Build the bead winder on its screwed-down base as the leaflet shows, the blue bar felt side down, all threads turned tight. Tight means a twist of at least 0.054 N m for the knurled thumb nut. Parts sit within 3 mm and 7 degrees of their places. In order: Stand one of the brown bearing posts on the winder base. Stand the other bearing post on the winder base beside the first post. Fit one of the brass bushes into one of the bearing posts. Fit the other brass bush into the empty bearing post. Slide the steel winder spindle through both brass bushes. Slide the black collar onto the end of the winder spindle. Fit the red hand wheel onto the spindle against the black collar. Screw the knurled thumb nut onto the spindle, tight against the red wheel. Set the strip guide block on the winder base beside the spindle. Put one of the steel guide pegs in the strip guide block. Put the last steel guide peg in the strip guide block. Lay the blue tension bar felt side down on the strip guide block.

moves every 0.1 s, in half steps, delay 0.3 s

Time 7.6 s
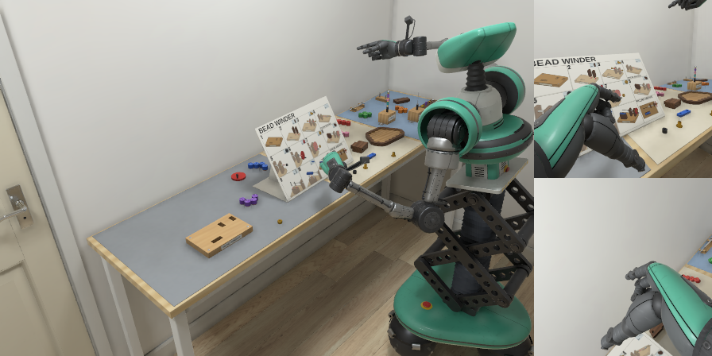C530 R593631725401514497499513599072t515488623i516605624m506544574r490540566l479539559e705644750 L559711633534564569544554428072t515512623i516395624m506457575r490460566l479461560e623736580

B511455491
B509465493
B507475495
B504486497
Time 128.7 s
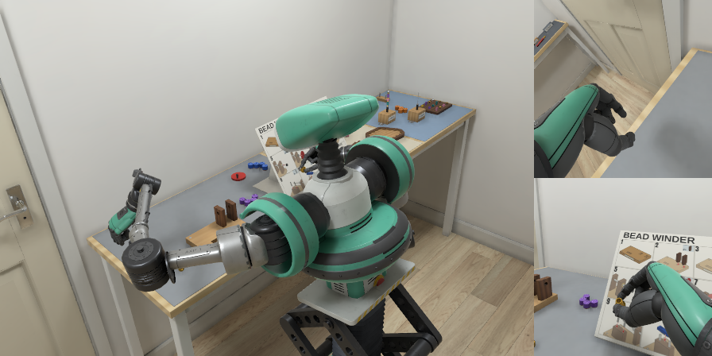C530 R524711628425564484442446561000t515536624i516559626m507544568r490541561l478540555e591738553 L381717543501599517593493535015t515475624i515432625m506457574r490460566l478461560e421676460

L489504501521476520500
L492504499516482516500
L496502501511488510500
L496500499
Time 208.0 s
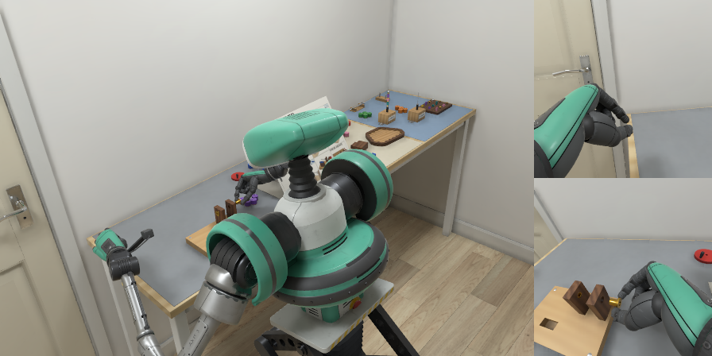C530 R464725603450571451431501572008t515529625i515561626m507544569r490541561l478540556e558733557 L379709531495564577574554460000t516462625i516444626m506457574r490460566l479461560e436719413

hold
hold
R497500497500498500500
R496500494
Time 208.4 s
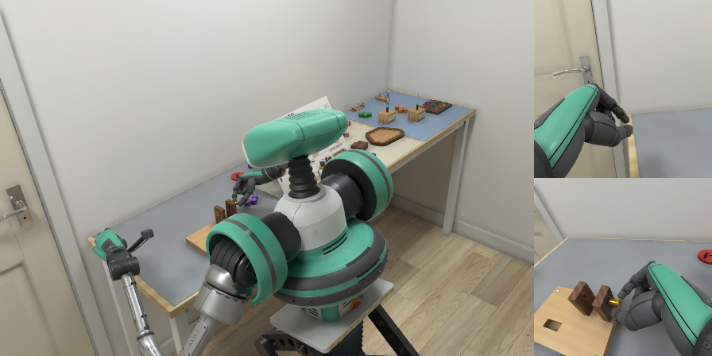C530 R462725601451572451431501572008t515529625i515561626m507544569r490541561l478540556e557734557 L379709531495564577574554460000t516462625i516444626m506457574r490460566l479461560e436719413

R496500494
R497500497
hold
R499498497
R499498497
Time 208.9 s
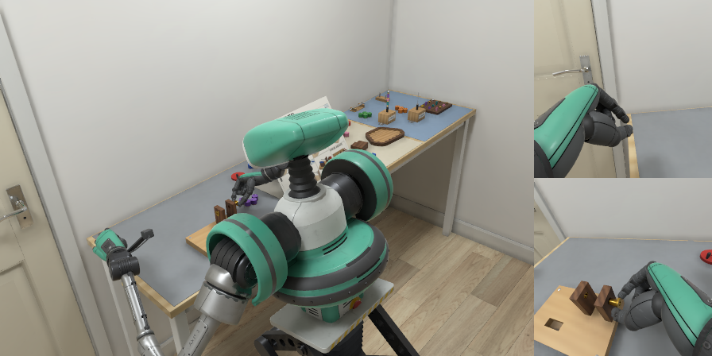C530 R462725600451572451430501571008t515529625i515561626m507544569r490541561l478540556e557734556 L379709531495564577574554460000t516462625i516444626m506457574r490460566l479461560e436719413

R498500499
hold
R498500499
hold
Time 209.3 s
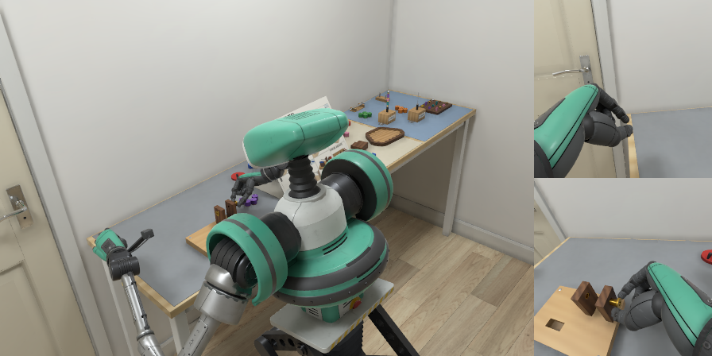C530 R461725600451572451430501572008t515529625i515561626m507544569r490541561l478540556e557734556 L379709531495564577574554460000t516462625i516444626m506457574r490460566l479461560e436719413

hold
hold
R501500498
hold
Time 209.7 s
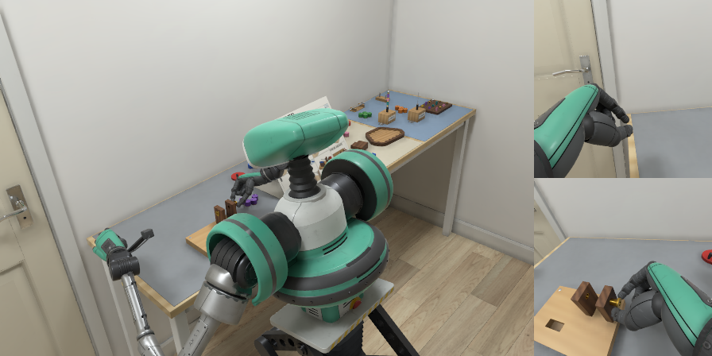C530 R461725600451572451430501572008t515529625i515561626m507544569r490541561l478540556e556734556 L379709531495564577574554460000t516462625i516444626m506457574r490460566l479461560e436719413

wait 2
R501498503
R505498504
R506498506
R507500504
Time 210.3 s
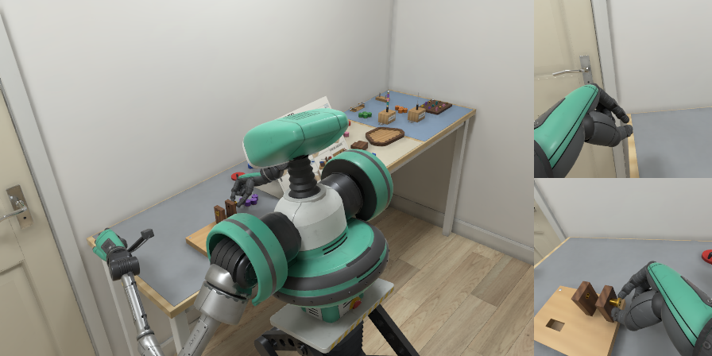C530 R461725599451572451430501572008t515529625i515561626m507544569r490541561l478540556e556734556 L379709531495564577574554460000t516462625i516444626m506457574r490460566l479461560e436719413

R505500504503500503500
R504500501506500506500
R503498499508500507500
R501498498508500507500
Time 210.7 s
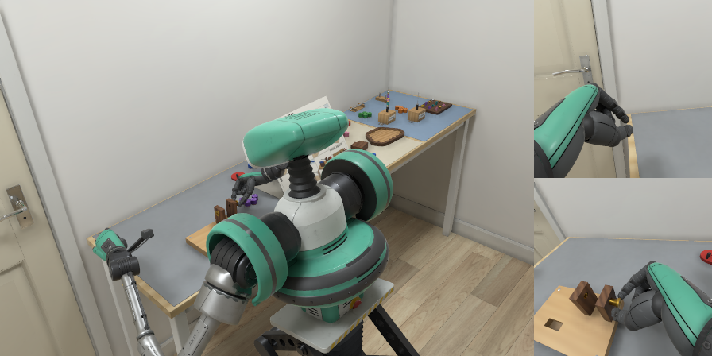C530 R462725600451572451430501571008t515529625i515561626m507544569r490541561l478540556e557734557 L379709531495564577574554460000t516462625i516444626m506457574r490460566l479461560e436719413

R501500498506500506500t499505498m500500499l501500499
R500500500506500506500
R503500499508500507500
R503498499508500507500
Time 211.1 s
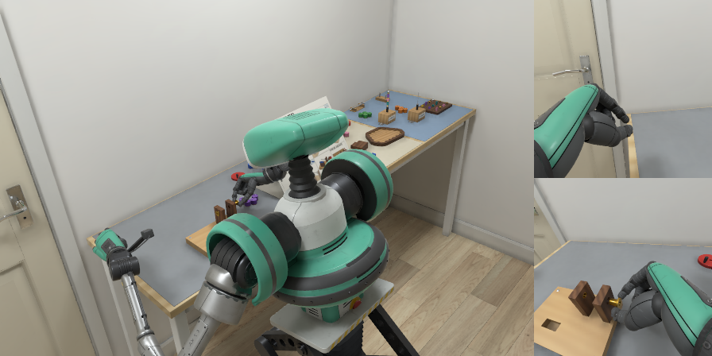C530 R462725600448572454430495571008t516529625i515561626m507544569r490541561l478540556e558734554 L379709531495564577574554460000t516462625i516444626m506457574r490460566l479461560e436719413

R503498499506500506500
R501500498506500506500
R501500498508500507500
R501498498508500507500t502504499r500501500
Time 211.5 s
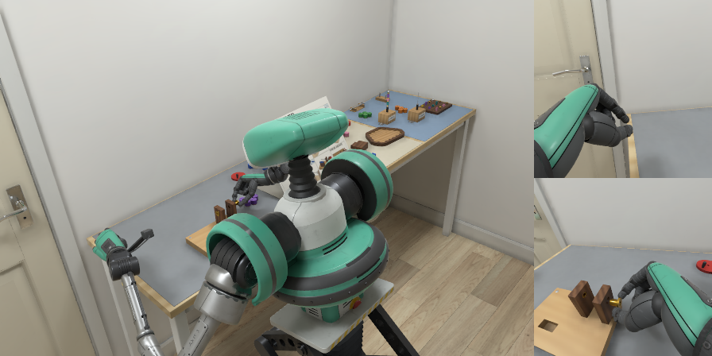C530 R462725600444572458430488571008t514530624i515561626m507544568r490541561l479540555e560735552 L379709531495564577574554460000t516462625i516444626m506457574r490460566l479461560e436719413

R503498499507500504500
R502500501507500504500
R502500501508500507500
R501500498508500507500
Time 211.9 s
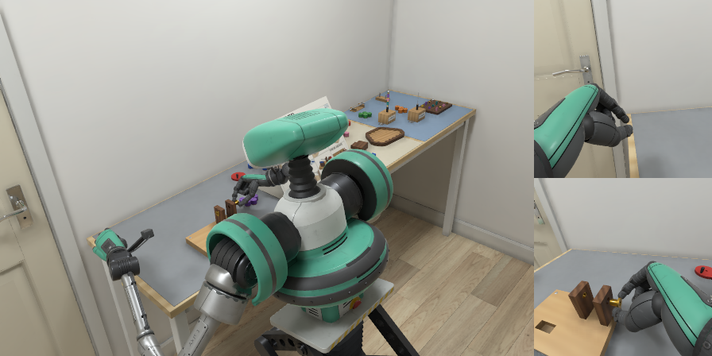C530 R462725600441571462431481570008t514530624i515561626m507544568r490541561l479540555e561736550 L379709531495564577574554460000t516462625i516444626m506457574r490460566l479461560e436719413

R501500498506500506500
R503500499506500506500
R503500499508500507500
R503498499508500507500
